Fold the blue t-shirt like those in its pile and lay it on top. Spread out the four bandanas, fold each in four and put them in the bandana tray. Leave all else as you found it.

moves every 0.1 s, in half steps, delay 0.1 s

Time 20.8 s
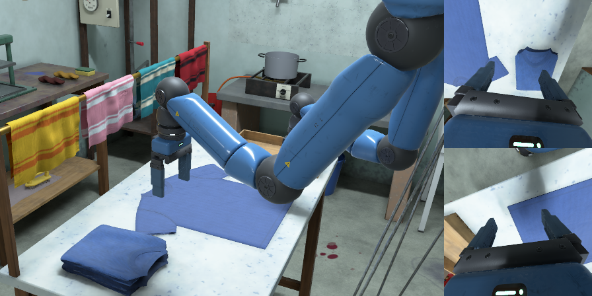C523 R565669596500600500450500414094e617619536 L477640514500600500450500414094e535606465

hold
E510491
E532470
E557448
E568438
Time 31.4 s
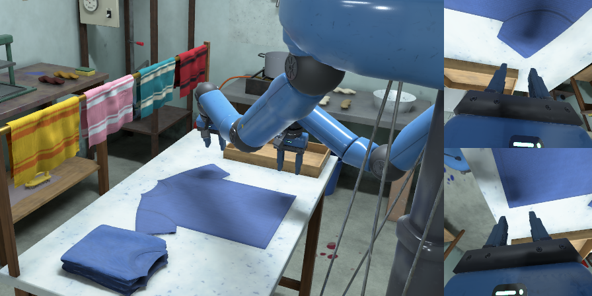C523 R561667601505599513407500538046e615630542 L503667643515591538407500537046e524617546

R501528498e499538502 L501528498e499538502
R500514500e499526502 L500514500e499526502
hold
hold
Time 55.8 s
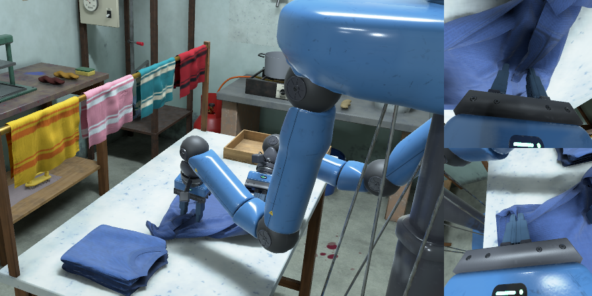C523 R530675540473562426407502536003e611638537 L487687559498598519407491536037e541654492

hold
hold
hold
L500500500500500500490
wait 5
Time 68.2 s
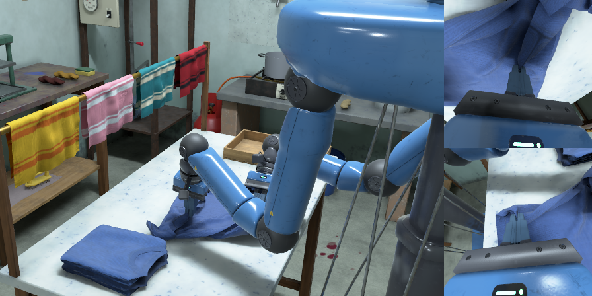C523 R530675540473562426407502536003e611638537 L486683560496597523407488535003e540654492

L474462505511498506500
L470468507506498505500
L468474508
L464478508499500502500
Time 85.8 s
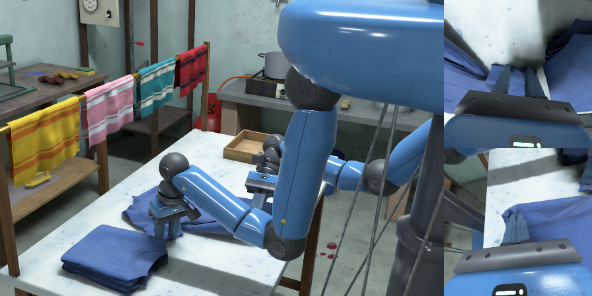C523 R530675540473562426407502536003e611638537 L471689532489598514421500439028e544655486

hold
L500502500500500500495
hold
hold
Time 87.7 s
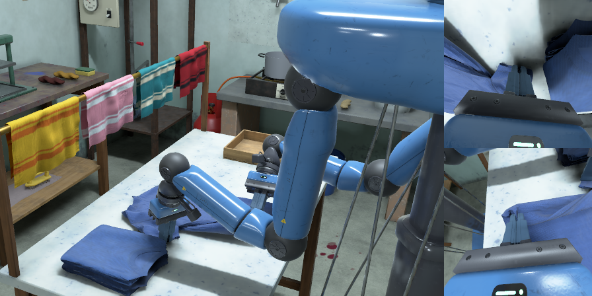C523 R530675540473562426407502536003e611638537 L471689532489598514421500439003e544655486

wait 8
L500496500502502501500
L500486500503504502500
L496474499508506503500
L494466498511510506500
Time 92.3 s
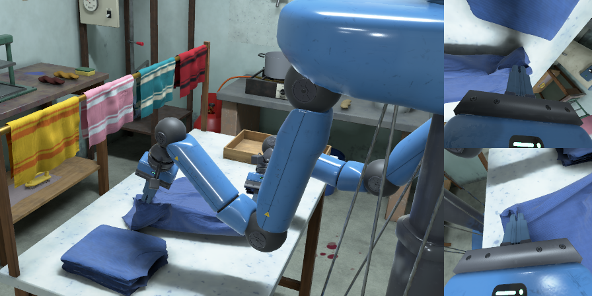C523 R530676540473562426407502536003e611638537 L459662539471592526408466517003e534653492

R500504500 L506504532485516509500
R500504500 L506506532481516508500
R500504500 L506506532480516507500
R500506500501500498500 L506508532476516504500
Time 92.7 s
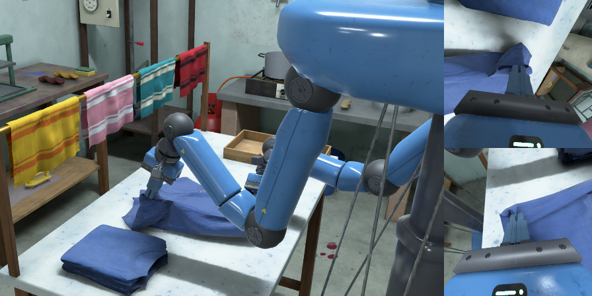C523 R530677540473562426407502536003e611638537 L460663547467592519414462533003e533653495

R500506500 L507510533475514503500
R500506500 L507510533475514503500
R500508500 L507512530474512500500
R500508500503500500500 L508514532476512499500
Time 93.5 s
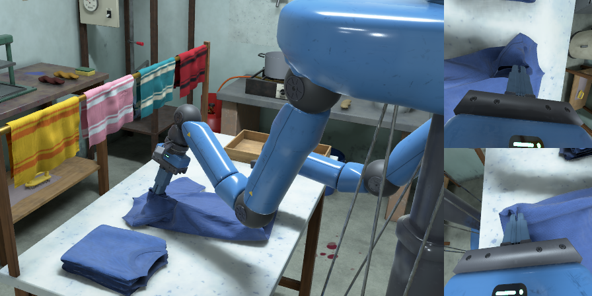C523 R530680540474563427407502536003e611638537 L463669561467594490423479561003e528648510

R500510500501500498500 L511532529479506491500
R500510500 L508536529477506490500
R500510500 L509538527479506489500
R500512500 L510536526481504488500
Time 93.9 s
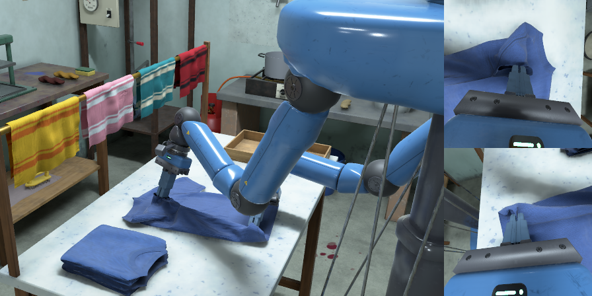C523 R530682540474564427407502536003e611638537 L465676567473593476426496567003e525644519

R500510500501500498500 L509532522483502489500
R500506500 L506526515489502491500
R501504498 L504518511492502494500
hold
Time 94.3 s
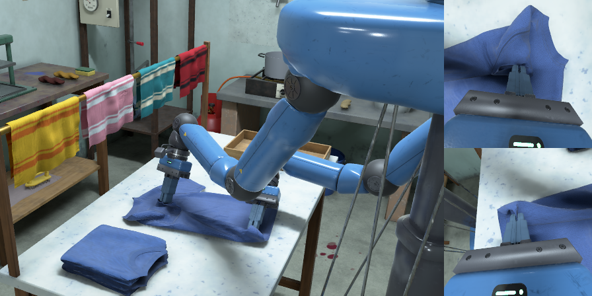C523 R530685540474564428407503536003e611638537 L467684572479591464427510568003e522640526

L502500501
L501500498
hold
hold
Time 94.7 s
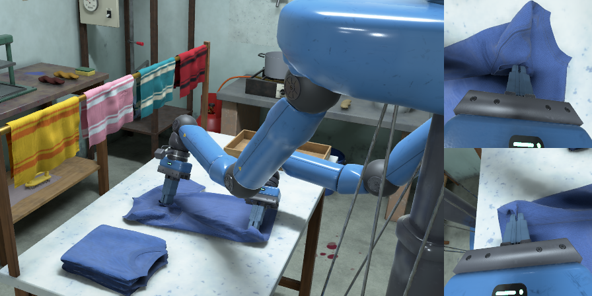C523 R530685540474564428407503536003e611638537 L467685573480591463428512568003e521639527

R500498500 L499492494504500501500
R497496500 L500484487509500505500
R497494500499500502500 L501474478515498507500
R497492498 L502468471520498507500
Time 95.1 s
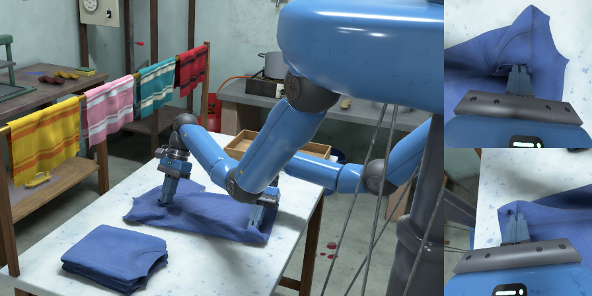C523 R530684540474564428407503536003e611638537 L467682571478592467427507568003e522641525

R497492498 L501462466523496510500
R494490498497500500500 L499460462525494510500
R494490498 L498464460527494508500
R494492498497500500500 L498468460525492510500
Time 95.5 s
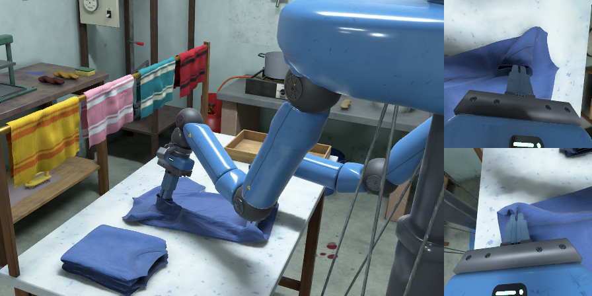C523 R529682539474563427407502536003e610637537 L467674563472595485425489565003e527647514

R494492498 L496470462524492508500
R497492498497500500500 L494474462525490507500
R497492498 L494478462525488504500
R496492499497500500500 L494480462526488502500
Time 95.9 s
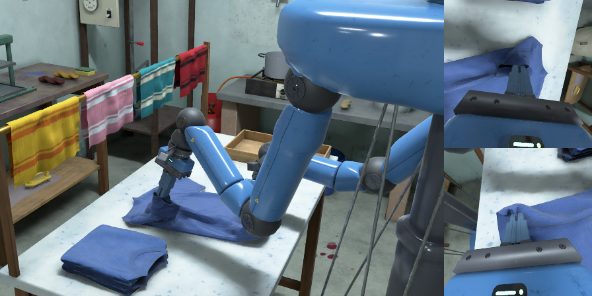C523 R528681539473561426407502536003e609637538 L466668555468595501422472556003e532651503

R494492498 L492480464528486499500
R494492498496500502500 L492482464528484496500
R497492498 L491486463525484494500
R497494498 L491488460523484493500
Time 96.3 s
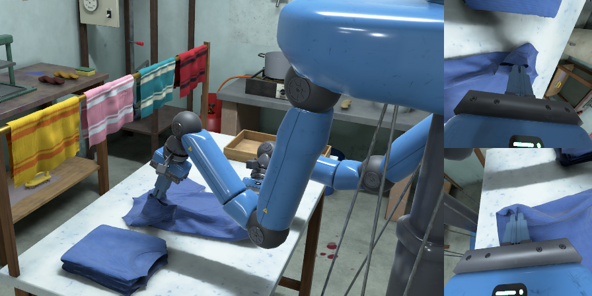C523 R526679538473559424407502535003e608636538 L465664546468593518416463540003e535653495

R497496498 L490494457522482491500
R496498499 L490500454519480489500
R496500499 L490508454516482489500
L491512460512484491500
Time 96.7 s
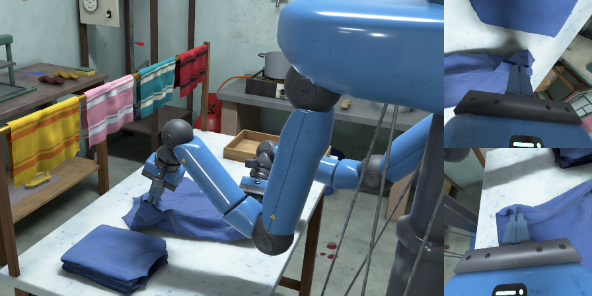C523 R525678538473559424406502535003e607635538 L462663535472591529408466520003e538654489

R498500499 L493512467508488493500
L496508476505490494500
L497504488
hold
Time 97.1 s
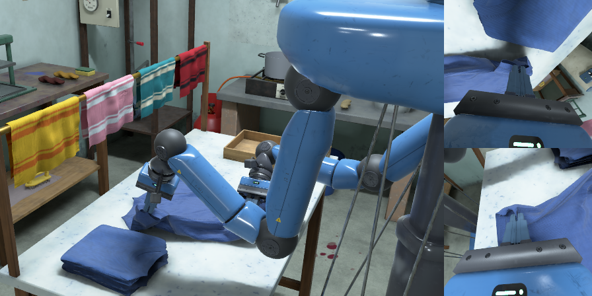C523 R525679538473559424407502535003e607635538 L461665530474591531406469512003e539654487

hold
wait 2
L501492506500502503500
L501486511498504506500
L504478518494506511500
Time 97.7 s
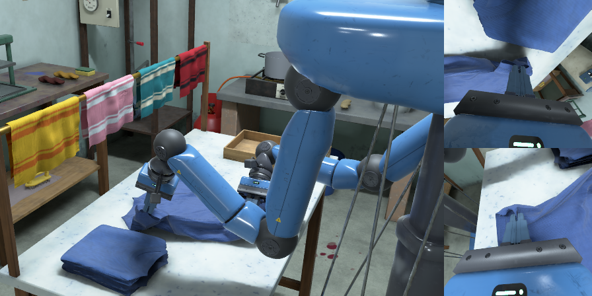C523 R525679538473559424407502535003e607635538 L461664531473591531406468513003e539654488

R499500502 L506474525492508514500
L507474530492510514500
L509478535492512514500
L510488536490514513500
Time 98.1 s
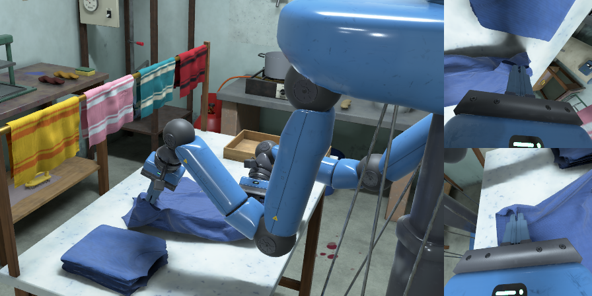C523 R525679538473559424407502535003e607635539 L462659537466590528411460522003e538654490

R498500499 L510498536489514511500
L510504536484514508500
R500502500 L512508537479514504500
L512512537478514503500
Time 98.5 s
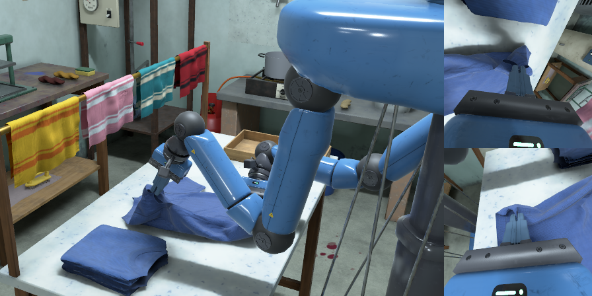C523 R525679538473559424407502535003e607635539 L464658544462590523417456534003e538654492

R500504503501500498500 L512514537476514502500
R502504501 L512516537476512499500
R500504500 L510518536477512497500
R500504500502502501500 L512520534480512497500
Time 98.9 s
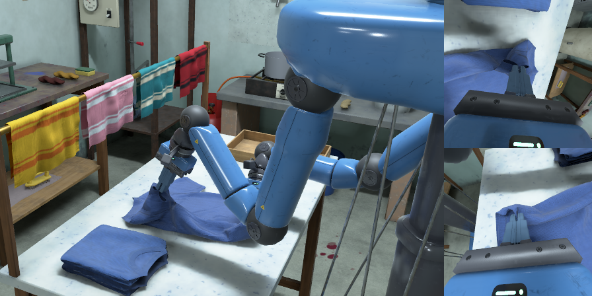C523 R525680538473560425407503535003e607635539 L467662552463592509422463550003e534652499

R500504500 L512524534482512497500
R503506500502502501500 L511530531484512495500
R502506501 L510532530482512494500
R500508500499502502500 L511534529482508494500
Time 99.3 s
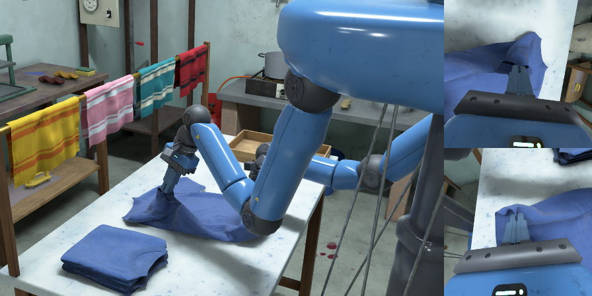C523 R525681538471561426407501537003e608636538 L469669561467594497426476563003e532650507

R500508500500504503500 L510536526484506495500
R500508500 L509538522482504494500
R500508500 L510538520482502491500
R500508500500502500500 L508536516486500489500
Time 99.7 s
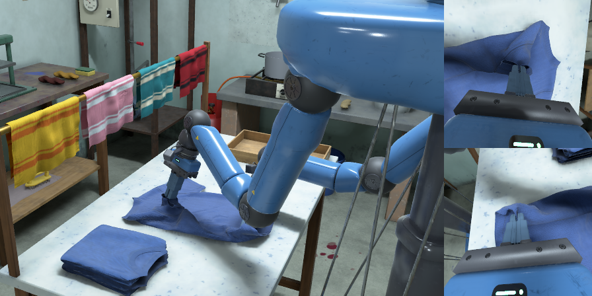C523 R525683539469560426408500538003e609637538 L471676566470595487428487568003e530649511

R500508500 L506532512489500489500
R500506500 L504524508490500493500
R501504498 L502516504494500495500
L500508503
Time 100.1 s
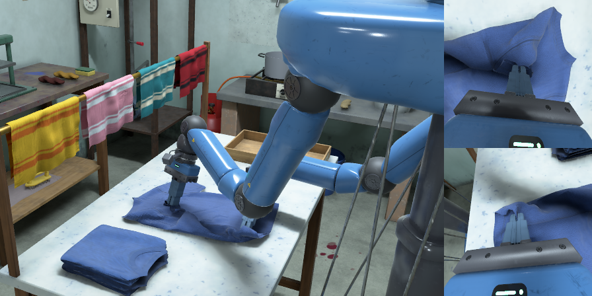C523 R525685539468560427408500539003e609637538 L473683569477595477427499569003e528646516

hold
hold
R500500500 L499498494
L496498492
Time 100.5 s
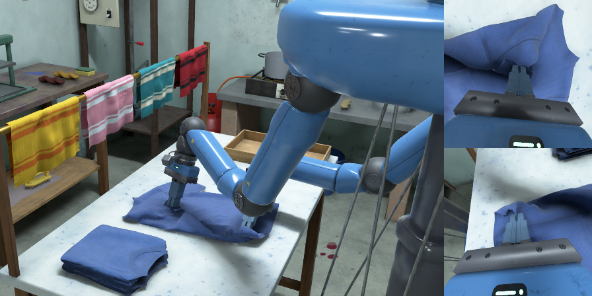C523 R525685539468560427408499539003e609637537 L473684569478595476427501569003e527646517

L493498487
L491498483500500503500
L489498479
L487496477502502504500
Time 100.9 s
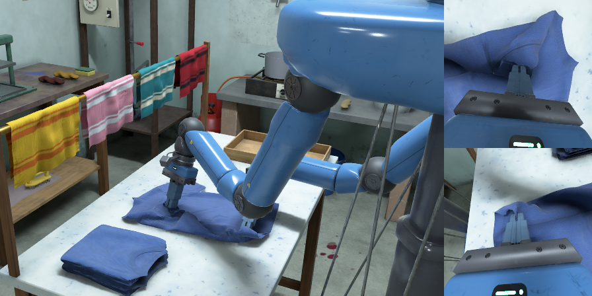C523 R525685539468560427408500539003e609637537 L471684566477595476427500569003e528646515

L486496479
L489496481500502503500
L493498487
L495500491500500503500
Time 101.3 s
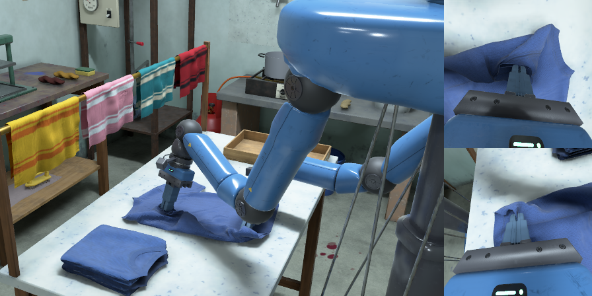C523 R525685539468560427408499539003e609637537 L468683562475594478428497570003e528648512

L496500495
hold
hold
hold
L500492497504500501500
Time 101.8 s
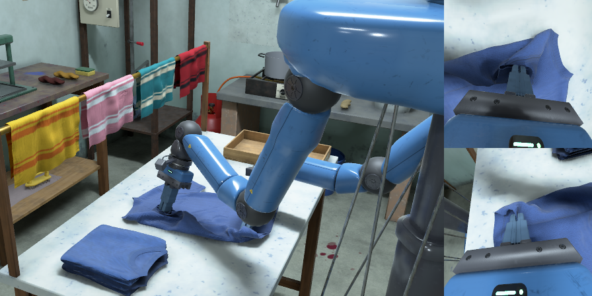C523 R525685539468560427408499539003e609637537 L467683560474594478428496569003e529648511

R500498500 L499482494509498502500
R501496498 L496472489516496502500
R501494498 L494466485522496504500
R500494497 L493462480525494504500
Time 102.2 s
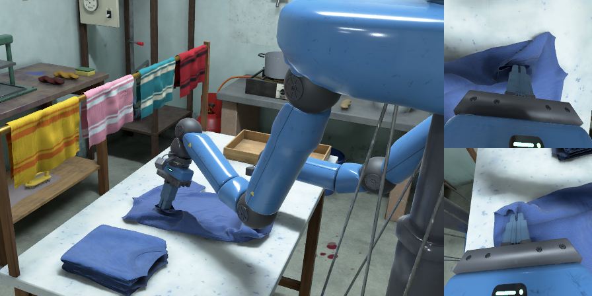C523 R525684539468560427408499539003e609637537 L467679559472595487427488567003e530650507

R498494499 L490460477526490505500
R500494500 L488462476525488504500
R500494500500498500500 L490464474525488504500
R500494500 L488470473523488503500
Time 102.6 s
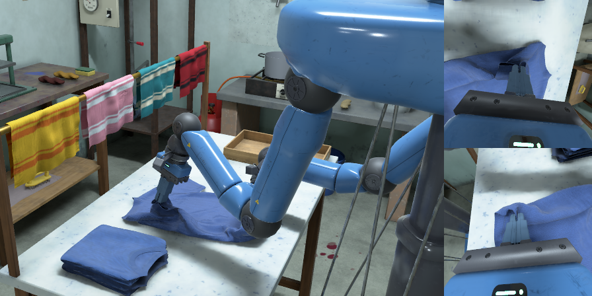C523 R525683538469560427408499539003e609637537 L465670554470595503423473558003e532652500

R500494500 L486474472523486500500
R500494500500500497500 L486478469523484500500
R501494498 L484480468521482499500
R500494497498498499500 L483482467521482496500
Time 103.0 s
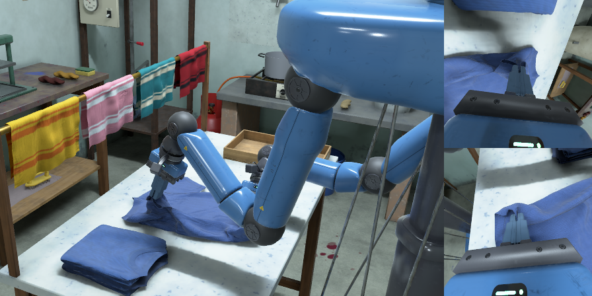C523 R525682538470560426408500538003e609637537 L462665548468594515418465545003e533653496

R498494499 L482484464522480494500
R500494500 L481488463520478493500
R500494500 L481490463517478491500
R500496500 L482496464514478488500
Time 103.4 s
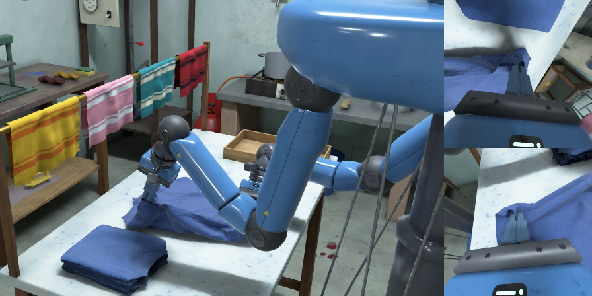C523 R525681538470560426407501537003e608636538 L458661539470591527410463524003e533653492

R500496500498498499500 L484500465511480486500
L484506465511480483500
R501498498 L482512464511480483500
L484516468509482485500
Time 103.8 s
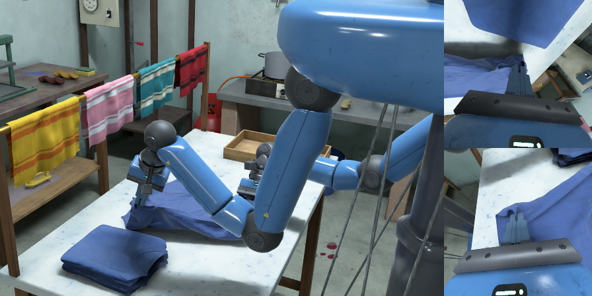C523 R524680538471560425407501537003e608636538 L454662531476592531404473506003e530653490

R501498498 L488516473508484486500
R501498498497500500500 L490512480509488489500
L494508485506492492500
L496504492
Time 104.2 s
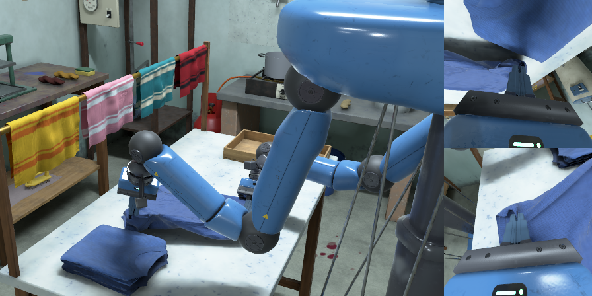C523 R524680538471559425407501537003e608636538 L452665526482592535402482495003e529652489

hold
hold
hold
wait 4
L502500504498502503500
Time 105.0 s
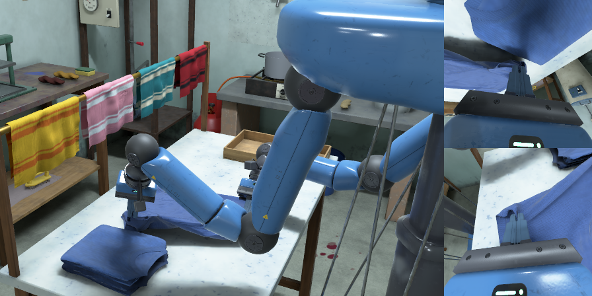C523 R524680538471559424407501537003e608636538 L451666525483592535401484493003e528652488

L503498510495506506500
R502502501 L508498516493508510500
L511498521491510511500
L512496527489514511500
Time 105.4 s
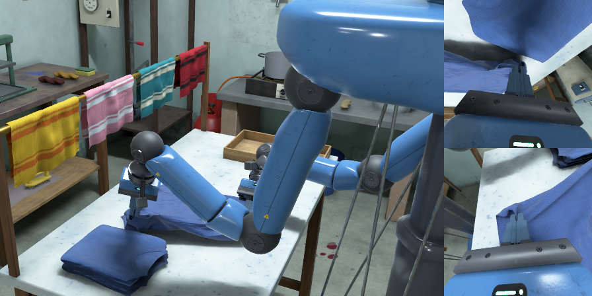C523 R524680538471559424407501537003e608636538 L453666528480592532402479499003e530653489

R501502498 L511496529485516513500
R501502498 L512498530485516513500
L514500528486516512500
R502502501 L514500528486518512500
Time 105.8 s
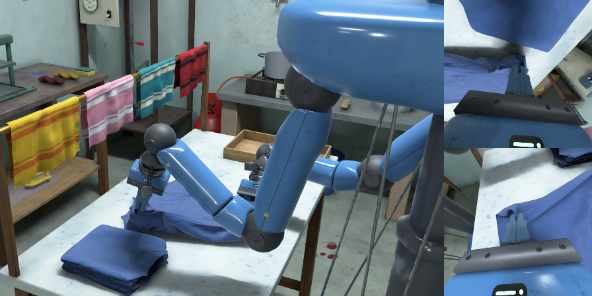C523 R525680538471559424407501537003e608636538 L455665534474593525406470514003e532653491

L514500528485518509500
R500502500 L512500527485516509500
L511502529485516509500
R501502498 L512504527482516507500
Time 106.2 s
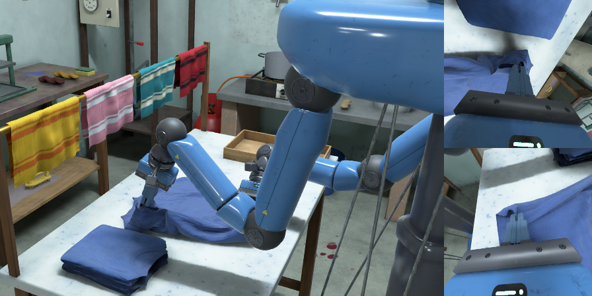C523 R525681538471559424407501537003e608636538 L458666540470594518411466529003e533653493

R501502498500502500500 L510508526480516507500
L510512526480516507500
R500502500502502501500 L510514526481516505500
R500504500 L510516526480516503500
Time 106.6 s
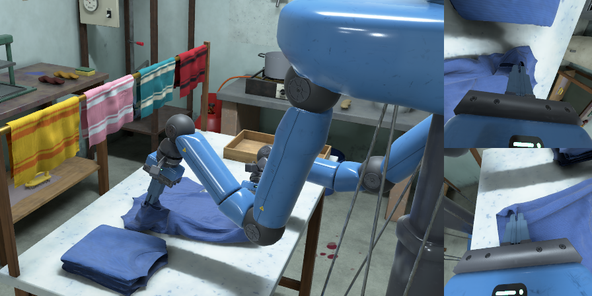C523 R525681538470559425407501538003e608636538 L460668546467594507417467545003e533652497

L512516527479516501500
R500502500 L512516527478514499500
R502504501 L512518527480514497500
R503504500 L512522530479514494500
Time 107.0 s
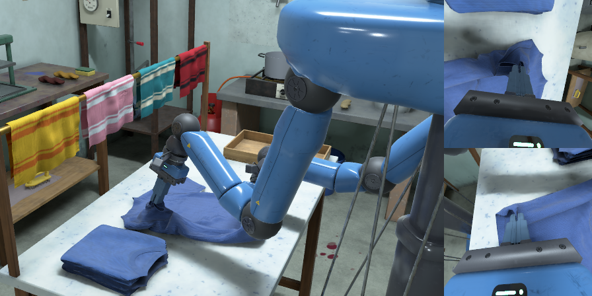C523 R525682538470559425407500538003e609637537 L463672552467594495423476559003e532651502

R501504498 L512524530479512494500
R501506498 L514528528478512493500
R503506500 L512530527478510493500
R503506500 L509528525480506493500
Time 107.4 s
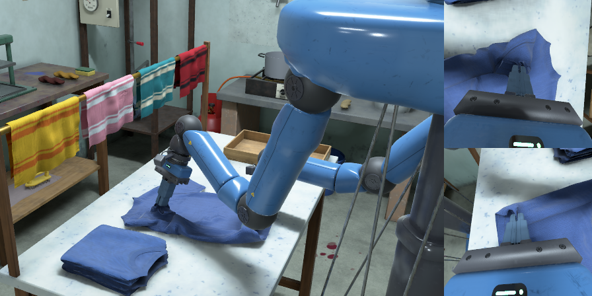C523 R525684538470559425407500538003e609637537 L466678559470594482428491569003e529649508

R501506498 L508526519483502492500
L506522512486502495500
R500502500 L504516508492502497500
L503508502497500498500
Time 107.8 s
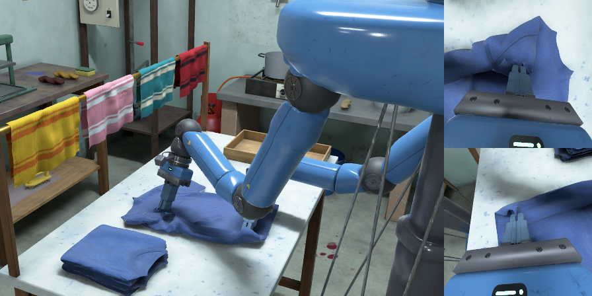C523 R525685537470559425407500538003e609637537 L467684563474592471430503571003e527646515

hold
L500498500
hold
hold
hold
